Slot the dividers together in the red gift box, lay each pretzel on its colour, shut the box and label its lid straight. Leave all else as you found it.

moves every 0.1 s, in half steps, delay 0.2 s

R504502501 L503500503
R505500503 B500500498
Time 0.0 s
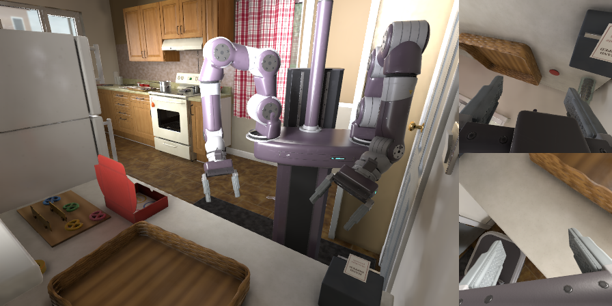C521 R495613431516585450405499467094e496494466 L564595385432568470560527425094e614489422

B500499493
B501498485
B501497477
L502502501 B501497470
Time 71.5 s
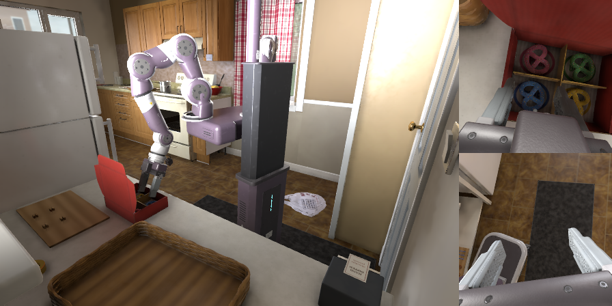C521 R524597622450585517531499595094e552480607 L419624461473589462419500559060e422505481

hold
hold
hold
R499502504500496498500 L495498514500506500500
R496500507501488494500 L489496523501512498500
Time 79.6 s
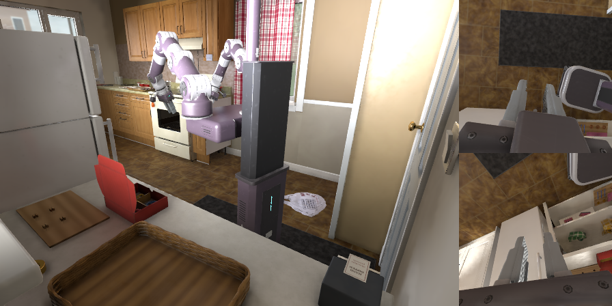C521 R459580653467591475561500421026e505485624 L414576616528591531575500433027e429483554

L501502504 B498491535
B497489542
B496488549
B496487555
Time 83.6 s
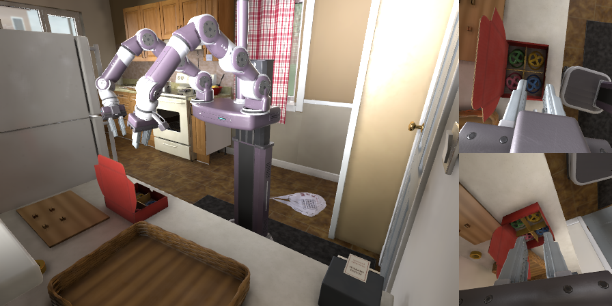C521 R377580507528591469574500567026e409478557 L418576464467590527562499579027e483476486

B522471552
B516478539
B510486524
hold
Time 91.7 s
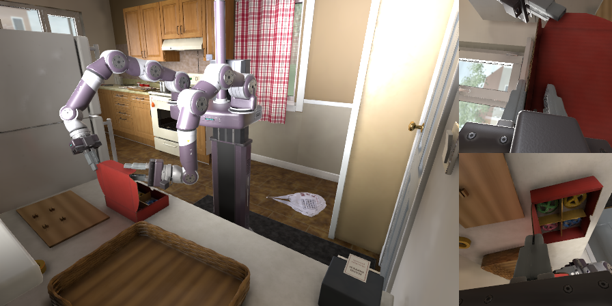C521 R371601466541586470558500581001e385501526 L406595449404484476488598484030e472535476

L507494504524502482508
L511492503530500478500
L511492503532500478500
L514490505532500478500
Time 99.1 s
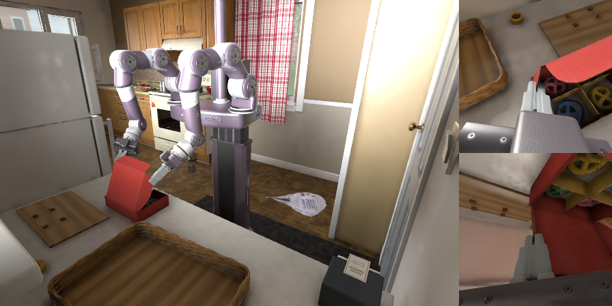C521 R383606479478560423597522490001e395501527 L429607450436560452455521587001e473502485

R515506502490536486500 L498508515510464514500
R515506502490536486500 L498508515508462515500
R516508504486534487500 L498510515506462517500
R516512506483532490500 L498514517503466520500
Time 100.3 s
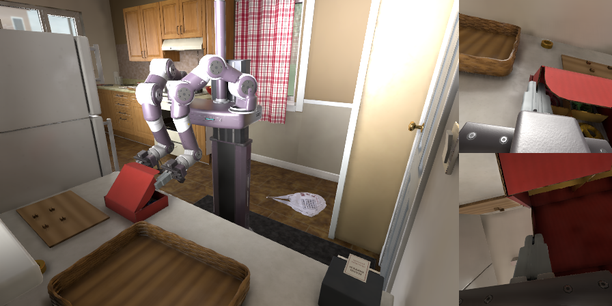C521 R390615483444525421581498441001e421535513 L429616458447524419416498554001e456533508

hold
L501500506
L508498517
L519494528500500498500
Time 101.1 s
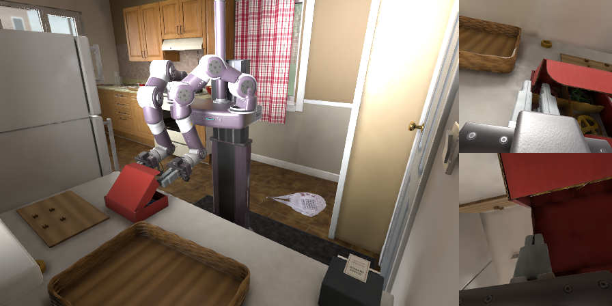C521 R391616483444524421581498442001e422536513 L435614464445526420418501557015e456532511

L530472503495526472500
L515470502495528472504
L507468504493528473500
L502468508493528473504
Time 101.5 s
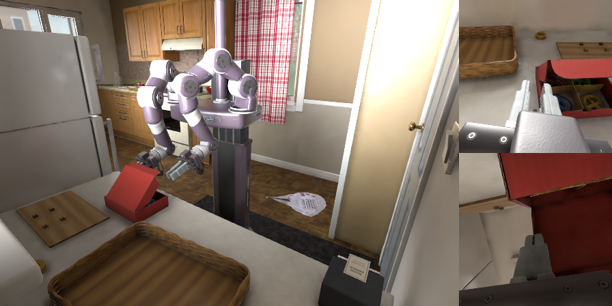C521 R391616483444524421581498442001e421536513 L443608465438535430430516570023e462523502

L496470509493528473500
L492472508496528474503
L485474508496530474500
L482476509493530473503
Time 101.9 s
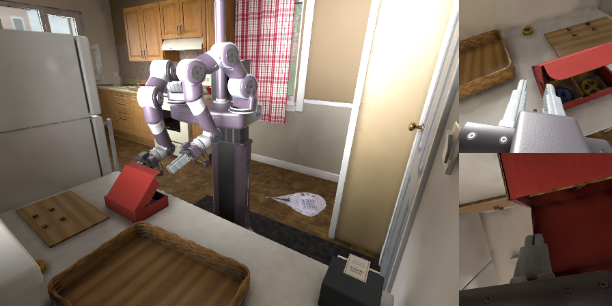C521 R391616483444524421581498442001e422536513 L443601466433545441450532581030e468510494

L475478508493528473500
L471480509496528474503
L467482510496528474500
L464484511495528472504
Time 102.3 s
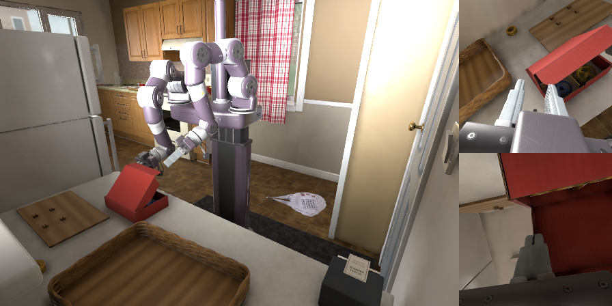C521 R391616483444524421581498442001e422536513 L438596467432557453475542587036e473496493

L459484510496528474500
L457486511496530474504
L458490512496530474500
L457494517496530476500
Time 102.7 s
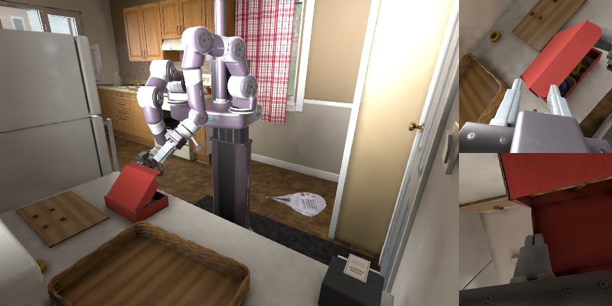C521 R391616483444524421581498442001e422536513 L430592468436568465502548588044e475484497

L454500522498530476500
L451506527498532476500
L450518533498530476500
L453532534499526478500
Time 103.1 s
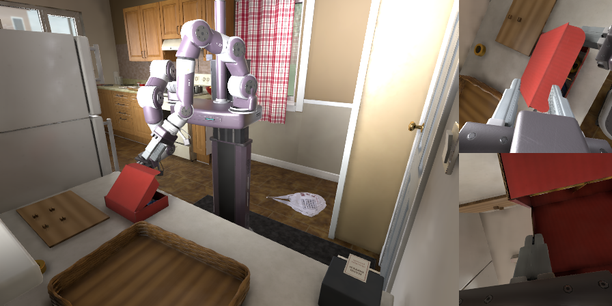C521 R391616483444524421581498442001e422536513 L419591470444580478534547582044e473478501

L465536527499518486500
L480534517500510492500
L493522514
hold
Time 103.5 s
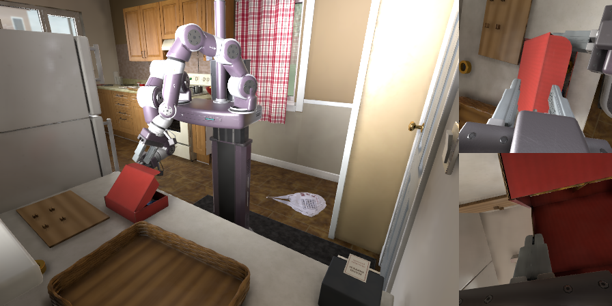C521 R391616483444524421581498442001e422536513 L411598473451586485551542575044e467482502

hold
hold
hold
hold
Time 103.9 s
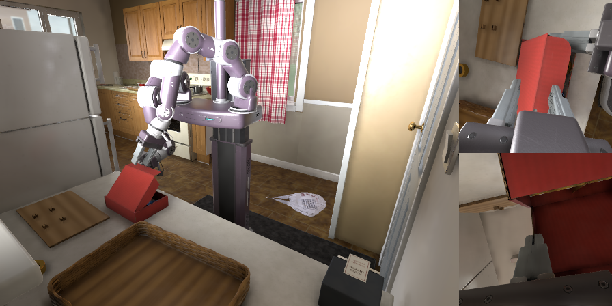C521 R391616483444524421581498442001e422536513 L411598474452586485551542575044e466483502

L505504513
R503504505
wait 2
L503504512
hold
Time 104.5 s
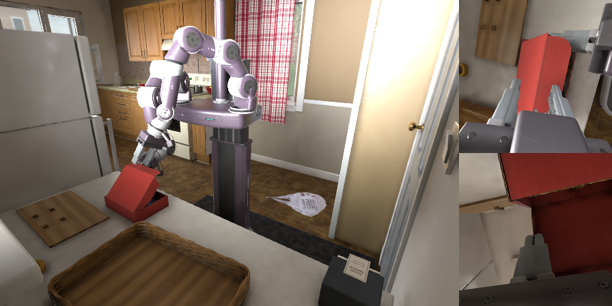C521 R391616484444524421581498442001e422536513 L411598474452586485551542575044e466483502

L501508512
L499516511
L497522511498500500500
L499524511
R504502501500500500514 L501520512
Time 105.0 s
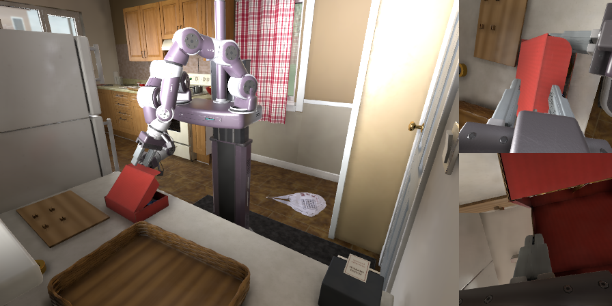C521 R391616484444524421581498442001e422536513 L410600474452586485551542575044e465484502

hold
hold
R503502503
R507500511
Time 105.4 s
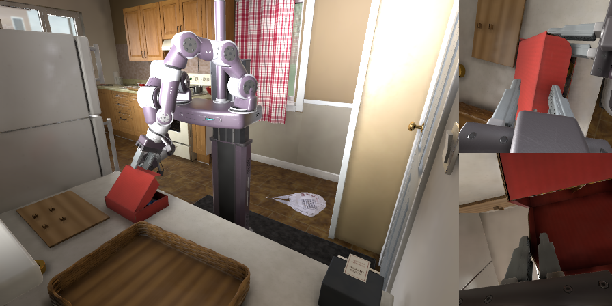C521 R391616483444524421581498442015e422536513 L410603474452586484552542574044e464487502

R515496521
R520490538502498500500
R516482558506492501500
R500476560511484503500
R480476546518478506500
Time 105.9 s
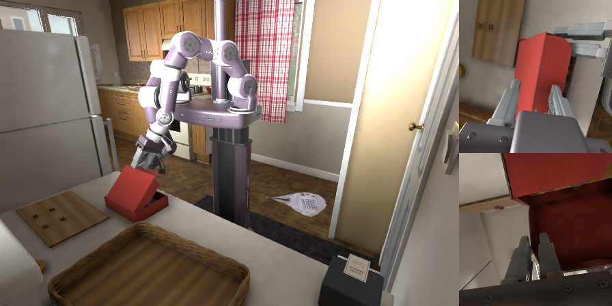C521 R393615487444525421582499442015e423536514 L410603474452586484552542574044e464487502

R467480527522474507497
R463484507522470507500
R463486493522468507500
R463486482523466509500
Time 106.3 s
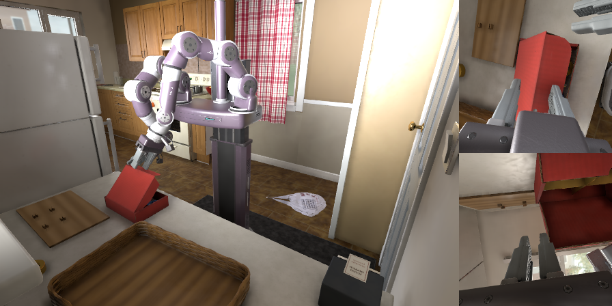C521 R390610496455534417589508455012e403529522 L410603474452586484551542575044e464487502

R465490476523466509497
R468494471525466508500
R473496465525468508500
R478498460525468508500
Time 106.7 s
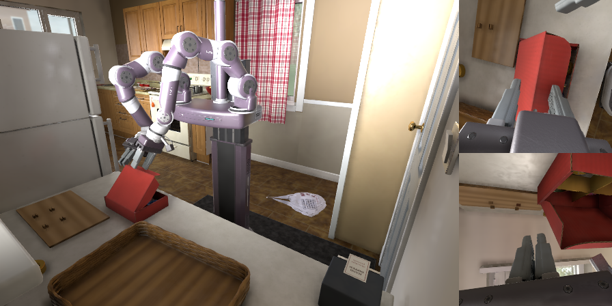C521 R382607492471545415596518477008e387515533 L410603474452586484552542575044e464487502

R485504454523468509500
R492508450523468509500
R497510447524468506497
R503510444524468506500
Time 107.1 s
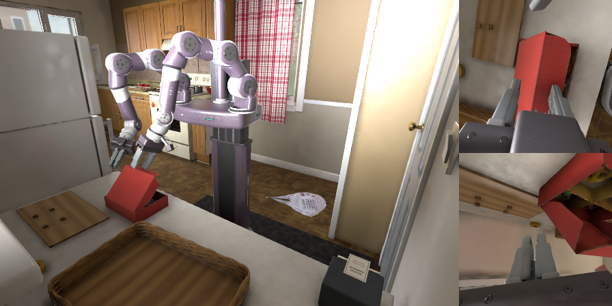C521 R376607483487558420597526503008e385503535 L410603474452586484552542574044e464487502

R508514440524468506505
R512516441522468505500
R517516442522468505497
R522518445522466507500
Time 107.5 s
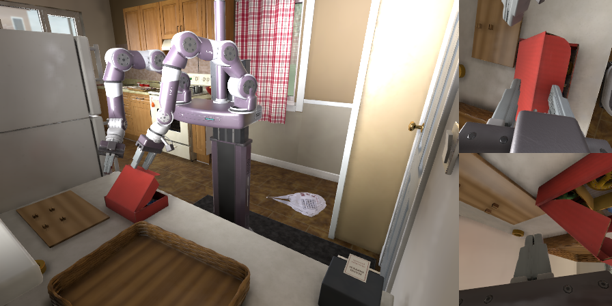C521 R376609469503572431590528533003e389500528 L410603474452586484552542574044e464487502

R528520448520462507500
R533520449518464508500
R544524452518466508500
R559530455520468507500
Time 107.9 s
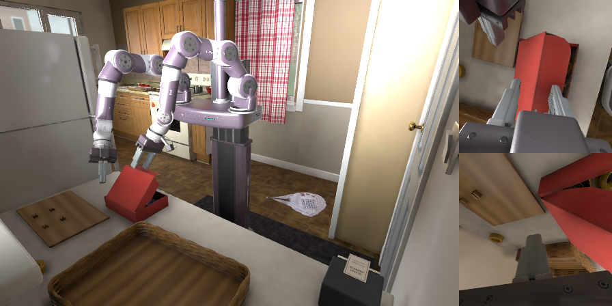C521 R379612457515581443580525555000e392502522 L410603474452586484552542574044e464487502

R565544463520470505500
R570564476519472503500
R563574497516480500500
R542564512510490500500
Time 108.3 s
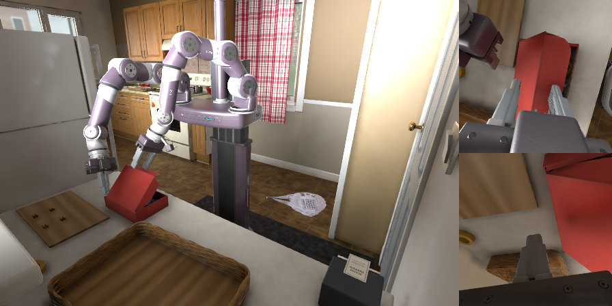C521 R388619445522589460564518575000e399511513 L410603474452586484552542574044e464487502

R528542520502496500500 L503504512
R523522525 L503508514
R520508524497500497500 L504512516
L506518517
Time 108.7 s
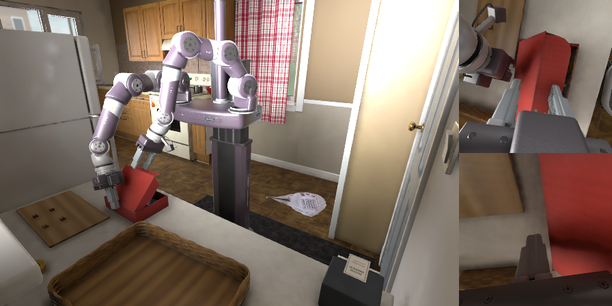C521 R395631443523592470556513582000e403523508 L410603474452586485552542574044e464487502

L507522519
L509524518
L507524519500502502497
L507526519
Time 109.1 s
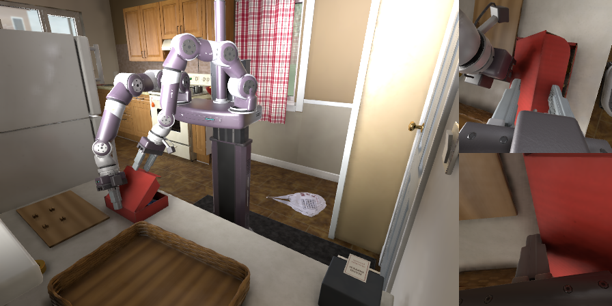C521 R397632445524592469556513582000e403523508 L411606475452586484551542575044e463489502

R511500512 L507524519500500500496
L506524517
L506524515
L505526513500500502496
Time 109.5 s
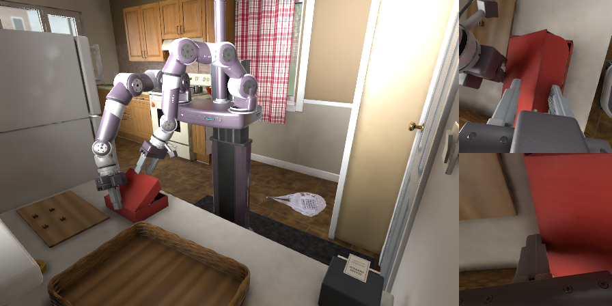C521 R397632445524592469556513582000e403523508 L412610476452586484552543574044e461493502

L503526512
L502524510
L500520508
L500516508
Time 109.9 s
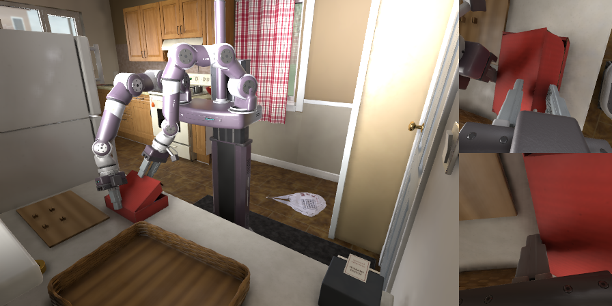C521 R397632445524592469556513582000e403523508 L413616478452586484551542575036e460497501

L499508506
L499504506500500502497
L499502506
hold
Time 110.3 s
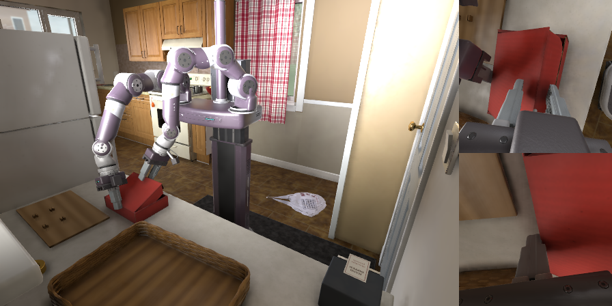C521 R397632445524592469556513582000e403523508 L413618478452586484551542575037e459500501

hold
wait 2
R510498508 L504506501
L507512496
L507516496
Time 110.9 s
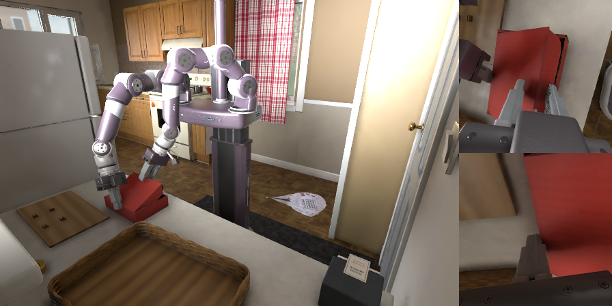C521 R397632445524592469556513582000e403523508 L413619478452586484551542575034e459500501

L502516501498502500500
L501516506
L502516508
L502514508
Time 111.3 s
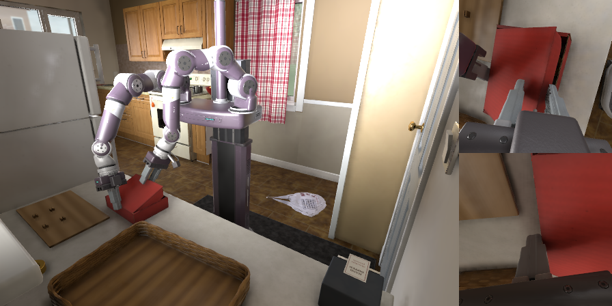C521 R396632445523592469556513582000e403523508 L414621476452586484552543574034e459502499

R512500514 L502512510
L503508514
L506508517500500502506
L508510517
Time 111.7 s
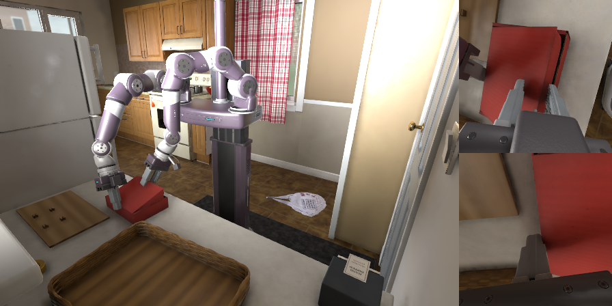C521 R396632445523592469556514582000e403523508 L414624477452586484552543574035e458505499

L508512517502500500509
L508516515
L505516513
L503512512
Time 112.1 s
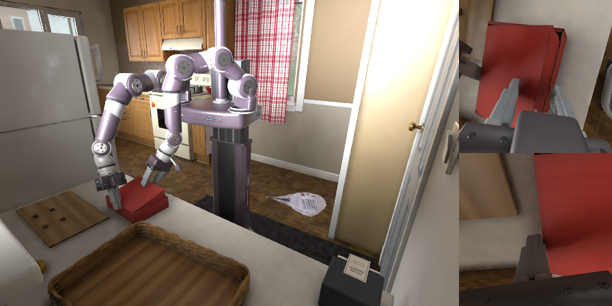C521 R396632445524592469556513582000e403523508 L416626478452586484552543574048e458506499

hold
hold
R514500513 L502508510500500502508
L503516514500500502512
L503522514
